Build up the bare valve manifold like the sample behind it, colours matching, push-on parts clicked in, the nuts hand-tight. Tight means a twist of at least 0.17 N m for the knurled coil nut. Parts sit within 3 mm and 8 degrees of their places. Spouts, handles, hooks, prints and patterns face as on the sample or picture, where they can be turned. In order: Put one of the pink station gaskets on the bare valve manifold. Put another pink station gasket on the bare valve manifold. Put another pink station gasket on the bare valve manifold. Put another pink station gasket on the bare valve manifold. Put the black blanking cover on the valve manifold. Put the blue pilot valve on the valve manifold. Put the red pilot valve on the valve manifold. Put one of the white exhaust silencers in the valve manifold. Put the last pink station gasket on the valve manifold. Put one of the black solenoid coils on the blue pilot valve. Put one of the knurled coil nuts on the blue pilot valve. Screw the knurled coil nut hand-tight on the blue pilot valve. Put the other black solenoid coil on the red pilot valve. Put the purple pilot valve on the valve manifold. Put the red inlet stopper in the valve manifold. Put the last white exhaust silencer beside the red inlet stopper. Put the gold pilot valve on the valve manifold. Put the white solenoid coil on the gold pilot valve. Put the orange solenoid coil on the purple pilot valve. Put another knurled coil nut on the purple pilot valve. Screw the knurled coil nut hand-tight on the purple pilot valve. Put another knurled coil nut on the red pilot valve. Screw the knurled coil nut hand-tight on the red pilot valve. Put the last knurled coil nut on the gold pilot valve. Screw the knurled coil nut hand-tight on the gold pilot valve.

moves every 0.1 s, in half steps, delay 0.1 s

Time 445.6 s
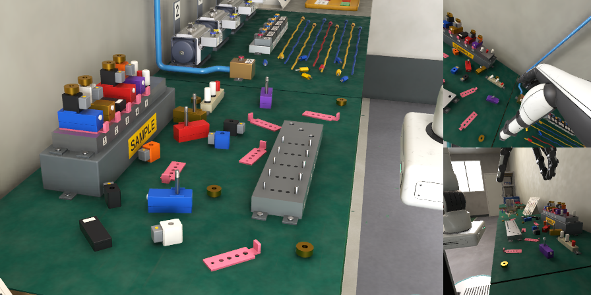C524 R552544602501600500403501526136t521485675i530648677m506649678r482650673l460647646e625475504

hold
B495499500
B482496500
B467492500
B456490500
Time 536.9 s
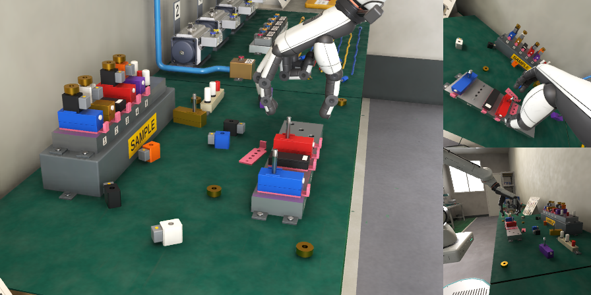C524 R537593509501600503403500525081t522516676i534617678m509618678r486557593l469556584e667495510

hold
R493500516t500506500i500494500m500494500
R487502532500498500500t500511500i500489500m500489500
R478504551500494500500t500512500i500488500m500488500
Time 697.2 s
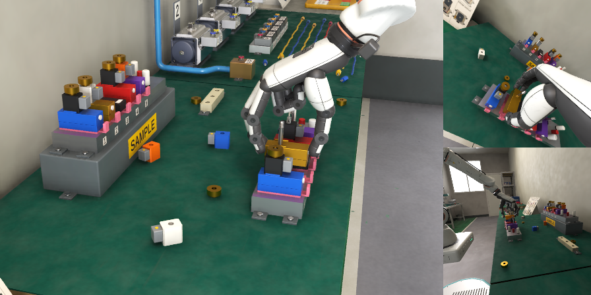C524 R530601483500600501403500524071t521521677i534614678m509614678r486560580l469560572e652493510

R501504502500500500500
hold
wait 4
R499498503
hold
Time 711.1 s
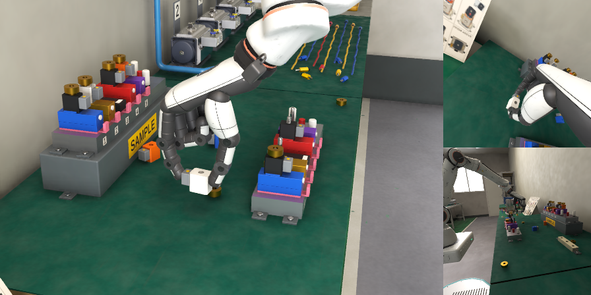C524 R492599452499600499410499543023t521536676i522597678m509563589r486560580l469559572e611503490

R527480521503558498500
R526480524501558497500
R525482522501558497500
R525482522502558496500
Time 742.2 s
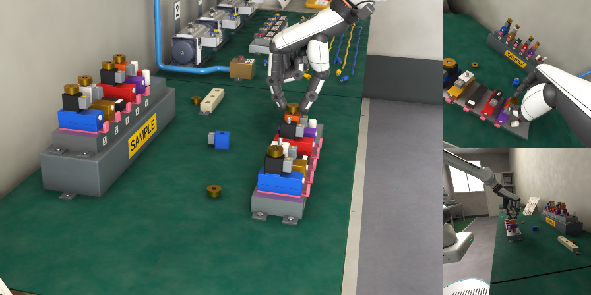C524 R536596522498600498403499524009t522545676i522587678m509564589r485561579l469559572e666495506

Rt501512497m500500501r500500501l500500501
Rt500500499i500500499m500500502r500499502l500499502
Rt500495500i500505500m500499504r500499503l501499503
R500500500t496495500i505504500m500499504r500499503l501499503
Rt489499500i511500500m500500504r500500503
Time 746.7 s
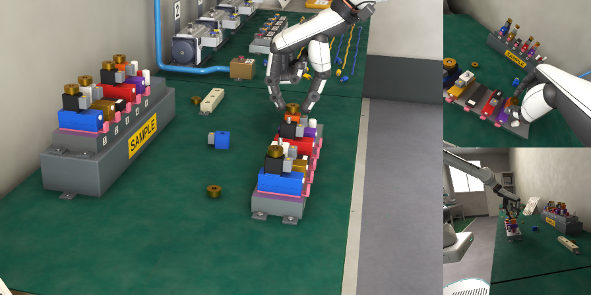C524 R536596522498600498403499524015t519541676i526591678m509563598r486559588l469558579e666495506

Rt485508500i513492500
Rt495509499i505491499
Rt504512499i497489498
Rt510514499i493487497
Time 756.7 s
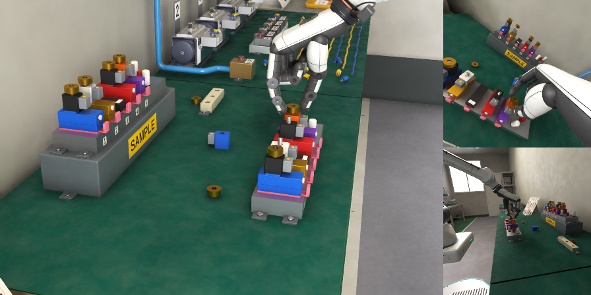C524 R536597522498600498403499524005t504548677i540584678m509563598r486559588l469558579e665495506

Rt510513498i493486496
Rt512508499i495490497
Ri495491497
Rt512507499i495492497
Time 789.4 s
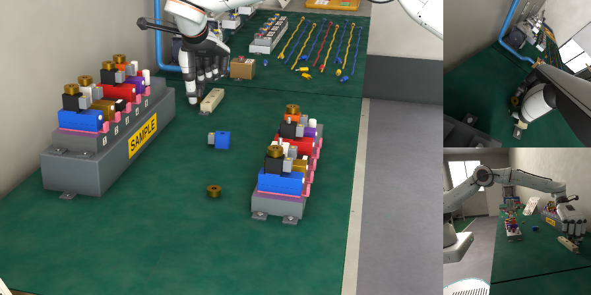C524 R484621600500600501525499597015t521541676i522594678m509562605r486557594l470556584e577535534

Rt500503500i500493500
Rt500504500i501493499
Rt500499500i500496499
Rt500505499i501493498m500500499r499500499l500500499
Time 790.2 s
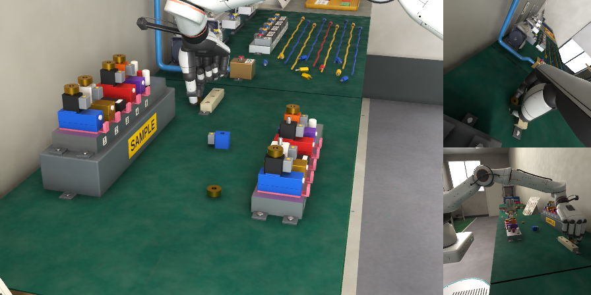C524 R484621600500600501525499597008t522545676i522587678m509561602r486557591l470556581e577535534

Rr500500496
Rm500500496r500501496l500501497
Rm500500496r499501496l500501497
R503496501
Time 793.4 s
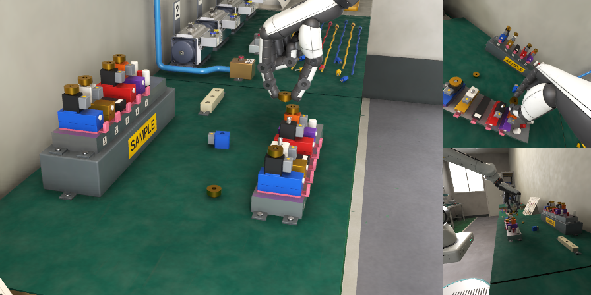C524 R532588512499600502404499527009t522545676i522587678m509564589r486561579l469560572e665494509

R504516495
hold
R501498502499500498500
hold
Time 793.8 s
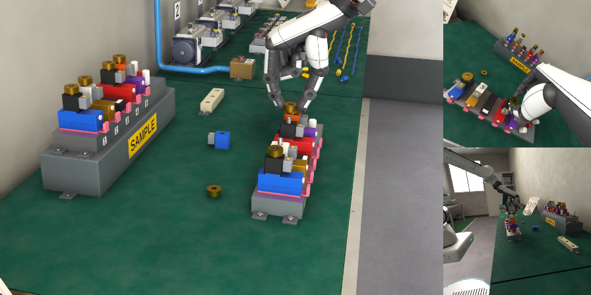C524 R533591510499600500403499524009t522545676i522587678m509564589r486561579l469560572e665495509

hold
R500500500
hold
R501504502
R501512502
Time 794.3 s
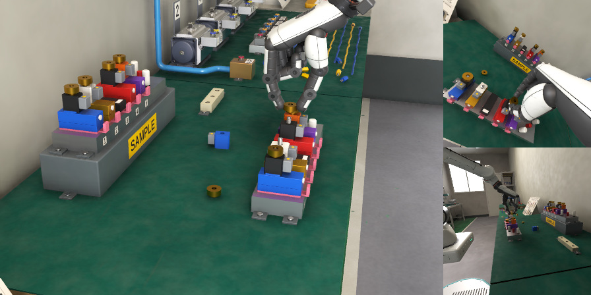C524 R533591509500600500403500524009t522545676i522587678m509564589r486561579l469560572e665495509

R501516502500502500500
R501516502
R501514502
R500512500
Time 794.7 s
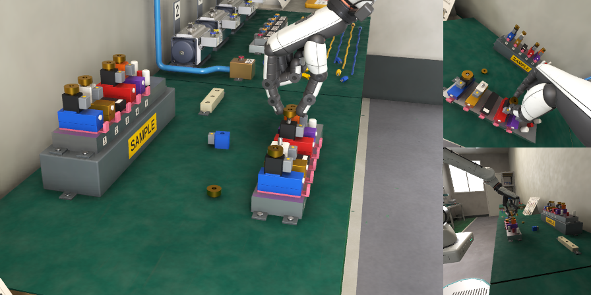C524 R533594510500600500403500524009t522546676i522587678m509564589r486561579l469560572e664494509

R502510499
hold
R503500501
hold
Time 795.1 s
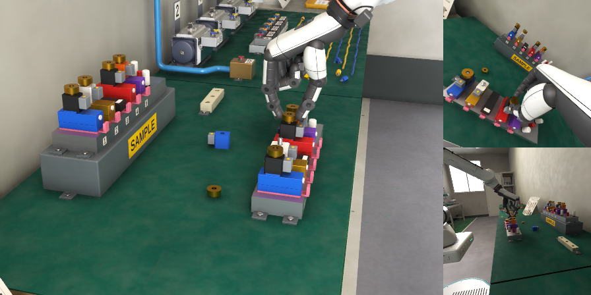C524 R533596510500600500403500525008t522546676i522587678m509564589r486561579l469560572e663494509

hold
Rt501506498i501494498m500500502r500499501l500500501
Rt500496500i500504500m500500503r500499503l500499502
Rt498495500i502504500m500499504r500499504l501499503
Rt492497500i508502500m500499504l501499503
Rt485502500i513497500r500500503l501500503
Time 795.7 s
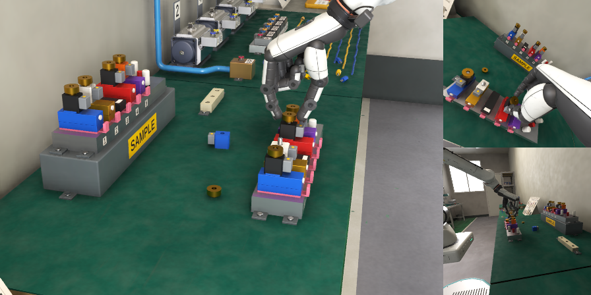C524 R533596510500600500403500525013t521542676i523591678m510563592r486560583l469559575e663494509

Rt483508500i515493500m500500503
Rt489509500i511492500r500500502l500500502
Rt498510500i503491499m500500502
Rt507512499i496488497r500499501
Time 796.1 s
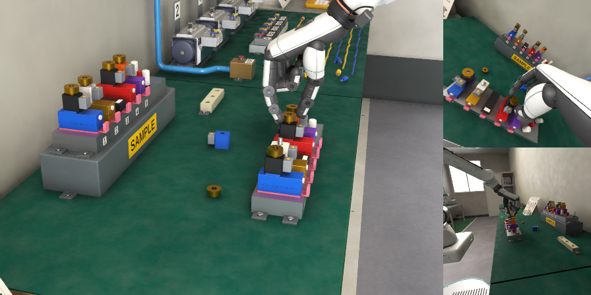C524 R533596510500600500403500524003t503550676i540584678m509563596r486560586l469558578e663494509

Rt510513498i493486496m500500501r500499501
Rt511507499i494491497m500500501l501500501
Rt511507499r500500501
Rt512507499i495492497m500500501
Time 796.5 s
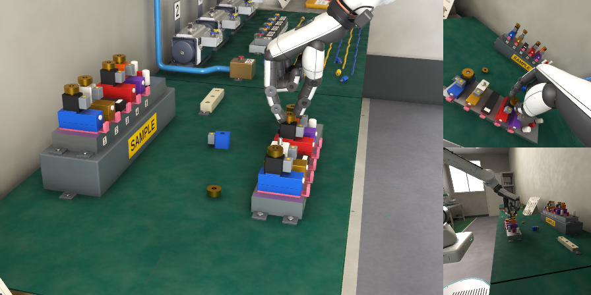C524 R533596510500600500403500524000t507553676i536581678m509563597r486559587l469558579e663494509

Rt512508498i494491496
Rt513509497i493491496
Rt513510496i493490495m500500501r500500501
Rt512511496i493488496
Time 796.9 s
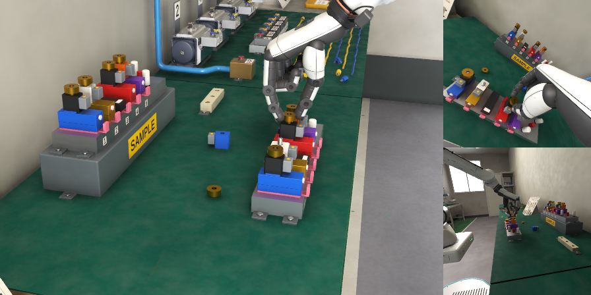C524 R533596510500600500403500524004t513549677i531585679m509563598r486559587l469558579e663494509

Rt511512496i495487496l500499501
Rt510514496
Rt503499499i498500499
Rt501496499i499503499
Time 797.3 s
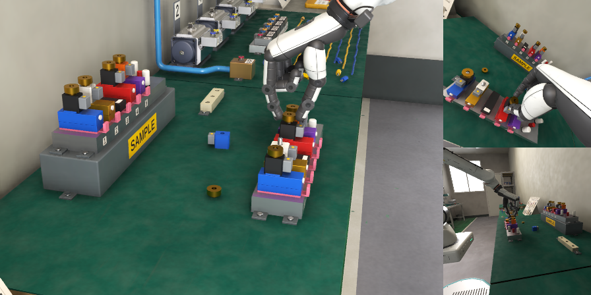C524 R533596510500600500403500525008t521546677i523588679m509563598r486559588l469557580e663494509

Rt500496499i500504499
Rt495498500i504502500
Rt488501500i511498500
Rt483506500i515494500
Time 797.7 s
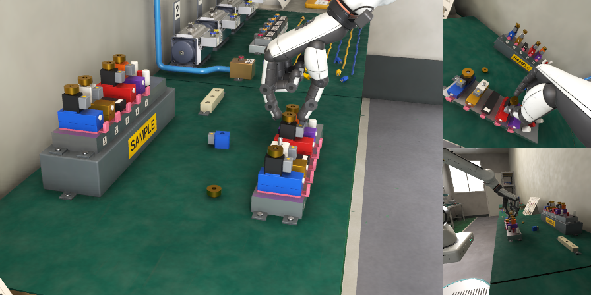C524 R533596510500600500403500525014t519542676i525592678m509563598r486559588l469557580e663494509

Rt485509500i514492500
Rt494510500i506491500
Rt504512499i498489498
Rt510513498i493486496
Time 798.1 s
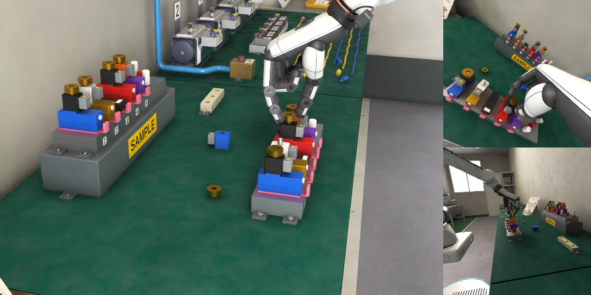C524 R533596510500600500403500524000t503551676i540582678m509563598r486559588l469557580e663494509

Rt512508499i494490497
hold
Rt512507499i495491497
Rt513507498i494490496
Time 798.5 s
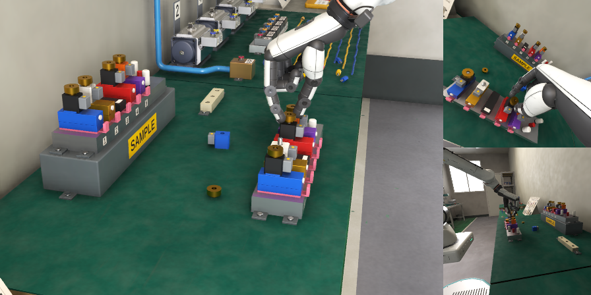C524 R533596510500600500403500524000t506552676i537582679m509563598r486559588l469557580e663494509

Rt514508497i493490495
Rt514509497i492489495
Rt513511496i493488495
Rt511513496i494487496
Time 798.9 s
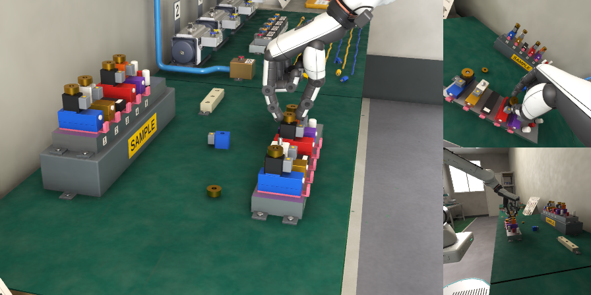C524 R533596510500600500403500524006t514548677i530586679m509563598r486559588l469557580e663494509

Rt509514496
Rt503499500i497500500
Rt500497499i499502499
Rt499495499i499504499
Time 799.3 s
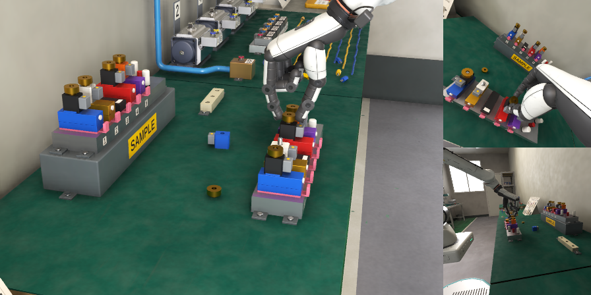C524 R533596510500600500403500525008t522546677i522588679m509563598r486559588l469557580e663494509

Rt497496499i503503499
Rt490499500i508500500
Rt484504500i514496500
Rt484509500i515492500
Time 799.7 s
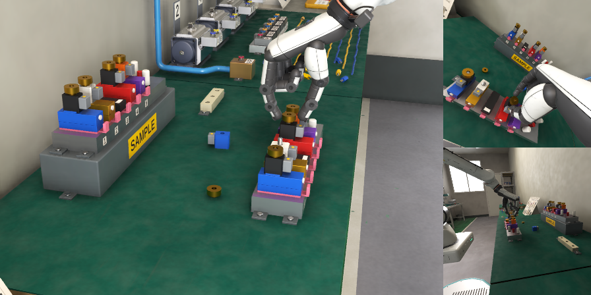C524 R533596510500600500403500524014t516542676i528591678m509563598r486559588l469557580e663494509

Rt490509500i509491500
Rt500511500i501490499
Rt508512499i495488497
Rt511513498i494487496
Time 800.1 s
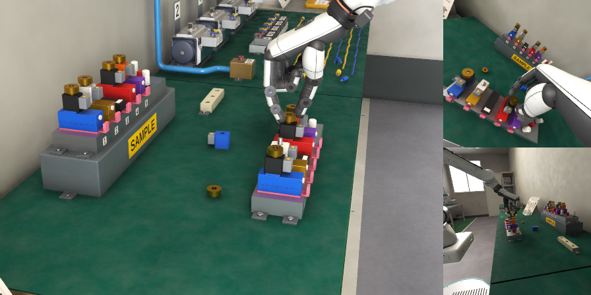C524 R533596510500600500403500525000t504553676i539581678m509563598r486559588l469557580e663494509

R501500502t511507499i495491497
Rt511506499i495491497
Rt512506499i494491497
Rt512507498i493491496
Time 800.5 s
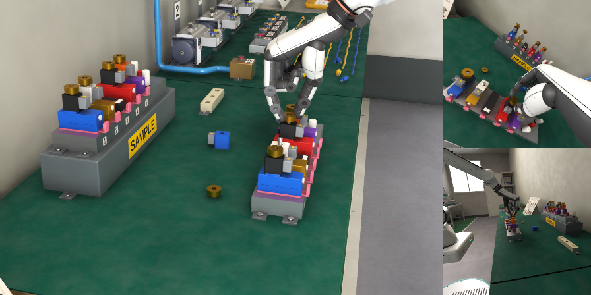C524 R533596510500600500403500524000t507553676i536581678m509563598r486559588l469557580e663494509

Rt513509497i493491496
Rt513510496i493490495
Rt513511496i494488496
Rt512513496i495487496
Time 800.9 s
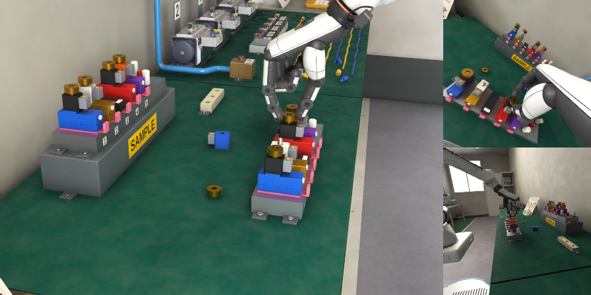C524 R533596510500600500403500524005t514548677i529586679m509563598r486559588l469557580e663494509

hold
Rt503499499i498501499
Rt500496499i499504499
Rt499496499i501504499
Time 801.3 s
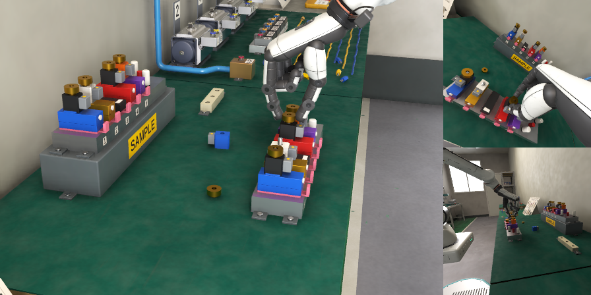C524 R533596510500600500403500525010t522545677i522589679m509563598r486559588l469557580e663494509

Rt493498500i506501500
Rt487502500i513497500
Rt483507500i515493500
Rt487509500i512491500
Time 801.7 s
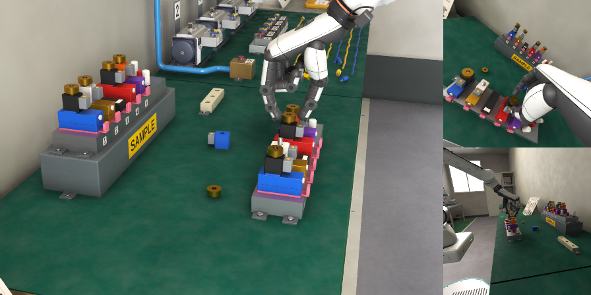C524 R533596510500600500403500524012t512543676i532590678m509563598r486559588l469557580e663494509

Rt496510500i504491500
Rt505512499i497489498
Rt510513498i493486496
Rt512508500i494489497
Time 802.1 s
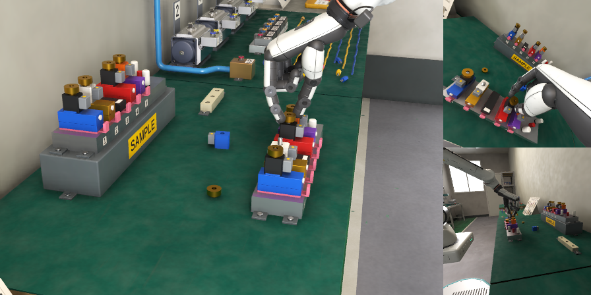C524 R533596510500600500403500525000t505553676i539581679m509563598r486559588l469557580e663494509

Rt512507499
Rt512507499i494490496
Rt512508497i493490495
Rt512509497i492489495
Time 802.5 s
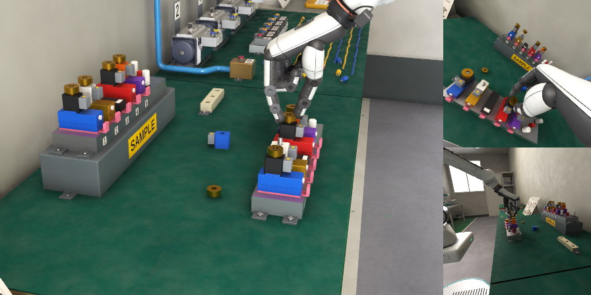C524 R533596510500600500403500524000t508551677i536583679m509563598r486559588l469557580e663494509

Rt512510496i493489495
Rt512511496i494487495
Rt511512496i495487496
Ri497486496
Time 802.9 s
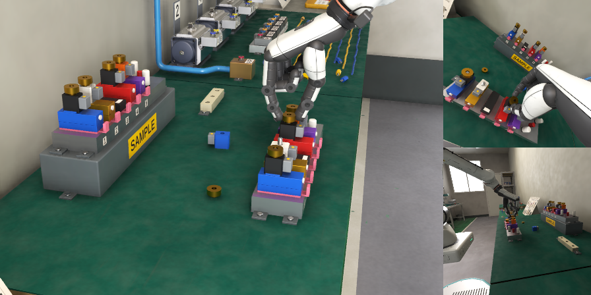C524 R533596510500600500403500525006t517547677i527587679m509563598r486559588l469557580e663494509

Rt502499500i497500500
Rt500496499i499503499
Rt499495499i499504499
Rt496497499i504503499
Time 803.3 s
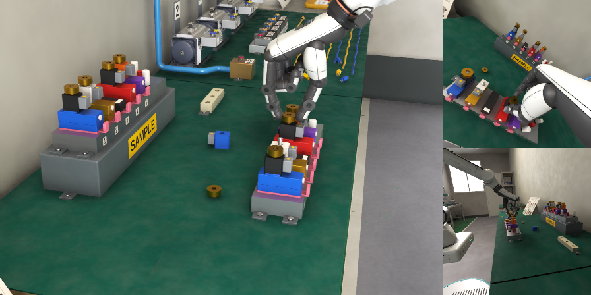C524 R533596510500600500403500525011t522544676i522590678m510563598r486559588l469557580e663494509

Rt489500500i510500500
Rt484505500i515495500
Rt484508500i514492500
Rt492509500i507491500
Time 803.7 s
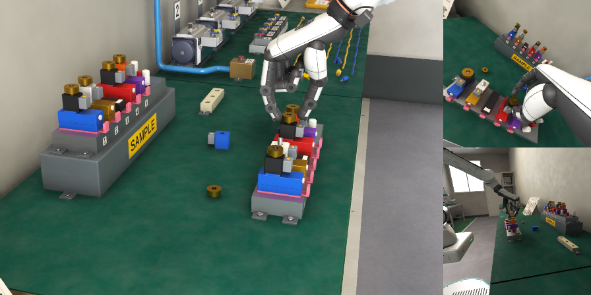C524 R533596510500600500403500524012t511543676i532590678m509563598r486559588l469557580e663494509

Rt502511500i500489499
Rt509513499i494487497
Rt511512498i494487496
Rt511507499i495491497
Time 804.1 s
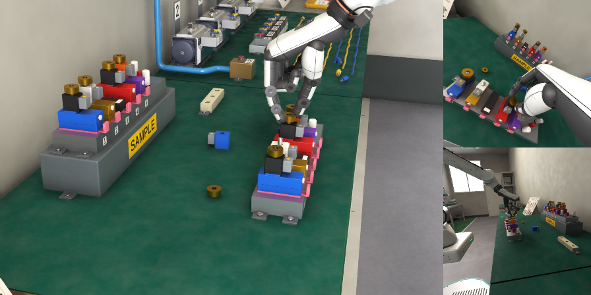C524 R533596510500600500403500525000t505554676i538580678m509563598r486559588l469557580e663494509

Rt512506499i495491497
Rt512506498i493491496
Rt513507498i493491496
Rt513509497i493490495
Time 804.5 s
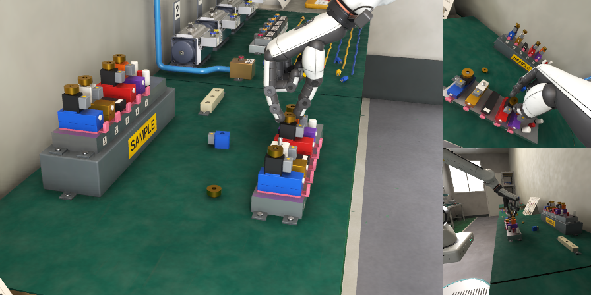C524 R533596510500600500403500524001t509551676i534584679m509563598r486559588l469557580e663494509

Rt513510496i493489495
Rt513512496i494488496
Ri495487496
Rt509514496
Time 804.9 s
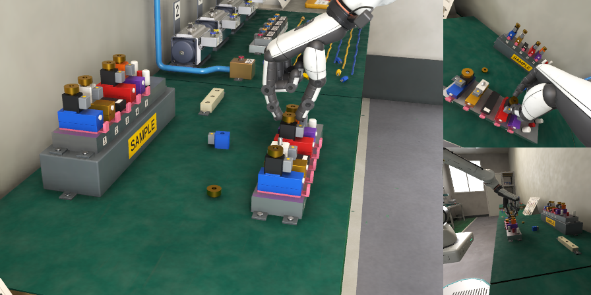C524 R533596510500600500403500525008t518546677i524588679m509563598r486559588l469557580e663494509

Rt502498499i499501499
Rt500495500i500504500
Rt498496500i502503500
Rt492499500i508501500
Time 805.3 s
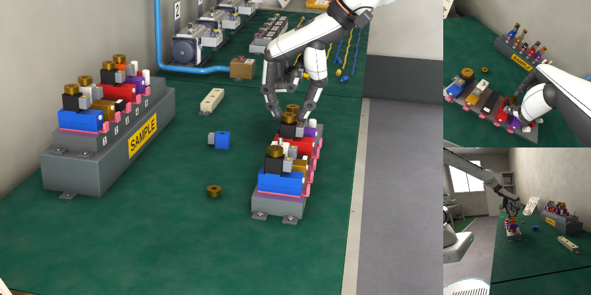C524 R533596510500600500403500525013t522543676i522591678m510563598r486559588l469557580e663494509

R500500500t486503500i514496500
Rt483508500i515493500
Rt488509500i510492500
Rt498510499i503491498
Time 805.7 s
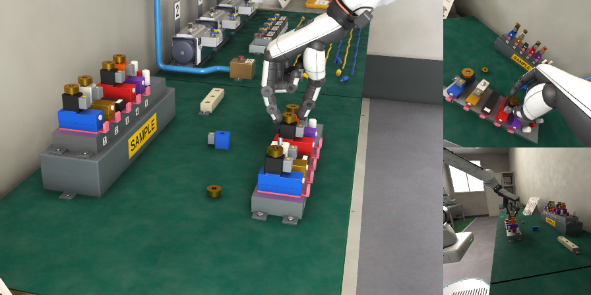C524 R533596510500600500403500524007t505546677i538587679m509563598r486559588l469557580e663494509

Rt507512498i496488497
Rt511513498i493486496
Rt511507499i494490497
Rt511507499
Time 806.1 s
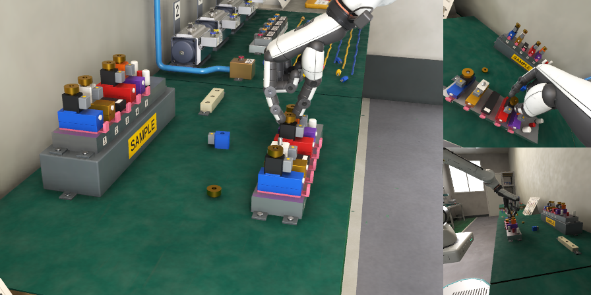C524 R533596510500600500403500524000t506553676i537581678m509563598r486559588l469557580e662494509

Rt511508498i494491496
Rt511508498i493490496
Rt512509497i493490496
Rt512510496i493489495
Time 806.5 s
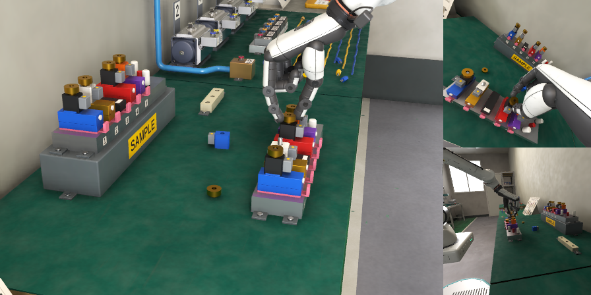C524 R533596510500600500403500525003t512549677i532585679m509563598r486559588l469557580e662494509

Rt512512496i494488496
Rt511513496i495487496
hold
Rt502499499i498501499
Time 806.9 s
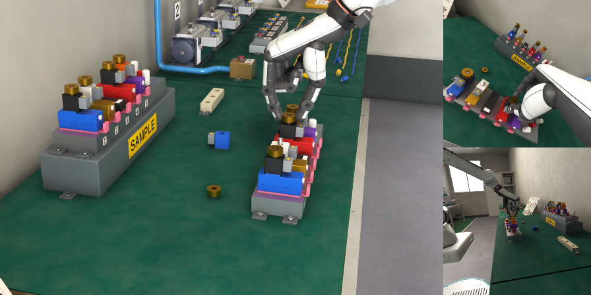C524 R533596510500600500403500525007t521546677i523587679m509563598r486559588l469557580e663494509

Rt500496499i499504499
Rt499495499
Rt495497500i505502500
Rt488501500i511499500
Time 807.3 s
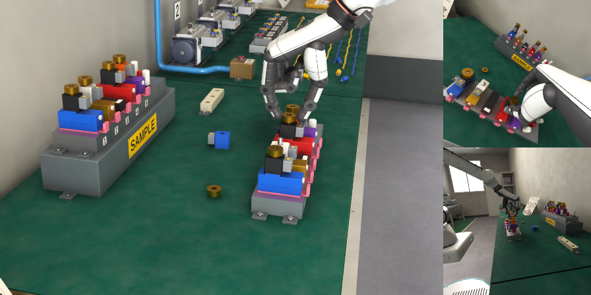C524 R533596510500600500403500525013t521542676i522591678m510563598r486559588l469557580e663494509

Rt484506500i516494500
Rt485509500i513492500
Rt494510500i506491500
Rt504512499i498489498
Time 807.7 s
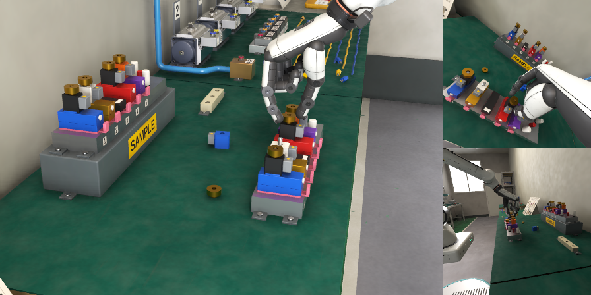C524 R533596510500600500403500524007t505546676i538586678m509563598r486559588l469557580e663494509

Rt510513499i493487497
Rt512508499i494490497
Ri495491497
Rt512507499i495491497
